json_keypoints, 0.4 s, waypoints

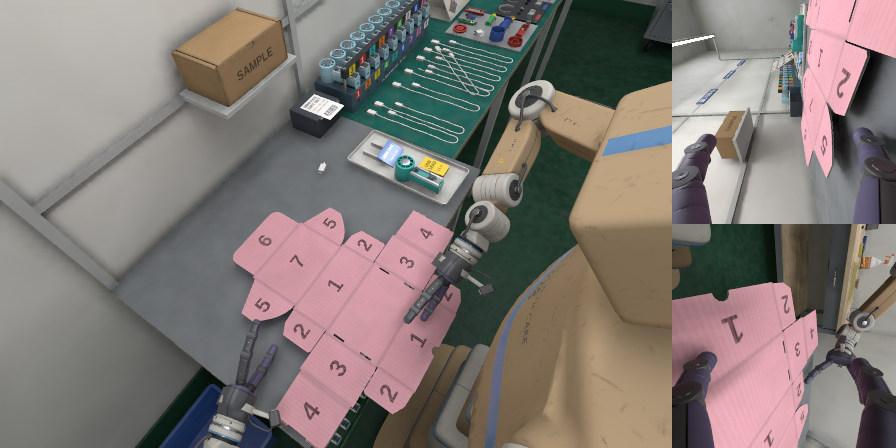R 260 -5 870, 15 85 -50, 8 50 86, 126, tips 0 -73 146, 0 74 147. L 485 211 894, 28 -96 2, 0 -2 -100, 126, tips 0 75 146, 0 -74 147. Base. Camera 179 316 1644, 37 -45 -81, -82 -56 -7
{"right": {"points": [241.9, -107.6, 930.7, 253.8, -41.6, 807.3, 265.5, 30.8, 933.6], "thumb": [0.0, -73.5, 146.4], "index": [0.0, 73.7, 146.7]}, "left": {"points": [451.3, 326.4, 891.5, 485.6, 210.1, 820.5, 485.2, 212.7, 966.6], "thumb": [0.0, 74.9, 146.3], "index": [0.0, -74.0, 146.6]}, "base": [0.0, 0.0, 0.000]}

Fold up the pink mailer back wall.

{"right": {"points": [242.8, -107.4, 916.8, 254.6, -41.3, 793.4, 266.5, 31.0, 919.8], "thumb": [0.0, -74.6, 146.0], "index": [0.0, 73.6, 146.8]}, "left": {"points": [451.6, 325.5, 891.4, 485.9, 209.2, 820.4, 485.8, 211.9, 966.5]}, "base": [0.2, 0.0, 0.000]}
